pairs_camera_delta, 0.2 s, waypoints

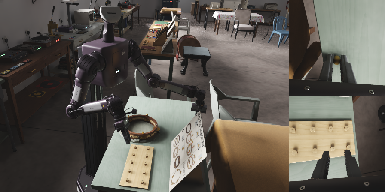R -85 240 1245, 31 94 10, -13 15 -98, 28. L 409 177 1804, -4 89 45, -95 -17 26, 13. Base. Camera 973, 3 -89 -45

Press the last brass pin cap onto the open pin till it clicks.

R: position x=-1 y=+1 z=+0 | L: position x=-11 y=-52 z=-35 rotation rx=-0.4 ry=+0.1 rz=+0.0 grip=-13 | base forward=+0 left=+0 turn_left=+0.0
